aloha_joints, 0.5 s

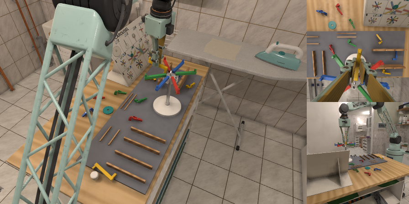R joints 5 37 72 2 70 -77, 920 -73 1123, 2 2 -100, 94 -33 1, 12. Torso joints 60. Base. Camera 70 -247 1726, 68 15 -72, 24 -97 3
[0.091, 0.653, 1.261, 0.027, 1.214, -1.338, 0.07, 0.060, 0.000, 0.000, 0.000]

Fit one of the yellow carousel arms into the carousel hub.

[0.093, 0.654, 1.269, 0.031, 1.203, -1.342, 0.00, 0.060, 0.000, 0.000, 0.000]
